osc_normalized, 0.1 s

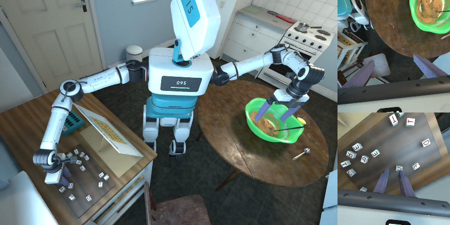R 476 -563 67, -1 0 -100, 100 6 -1, 32. L 337 424 430, 0 0 -100, 0 100 0, 128. Base. Camera 805 -179 1003, -64 14 -75, 7 99 12

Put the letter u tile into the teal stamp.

[0.033, 0.016, -0.013, 0.004, 0.003, 0.012, 0.50, 0.000, 0.000, 0.000, 0.000, 0.000, 0.000, -1.00, 0.000, 0.000, 0.000]
